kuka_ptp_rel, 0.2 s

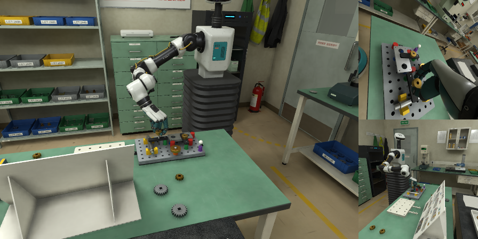R joints 8 62 95 89 -73 -47, 433 -445 97, 0 0 -100, 64 77 0, 23, tips 15 26 124, 24 64 125, 7 65 126, -10 43 56, -22 42 51. Torso joints 352. Base. Camera 1344 -609 624, -86 25 -45, 26 96 3

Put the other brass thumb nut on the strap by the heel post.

PTP_REL {A1 0.13, A2 -0.17, A3 0.00, A4 -0.18, A5 -0.14, A6 0.06}
GRIP(7.8)
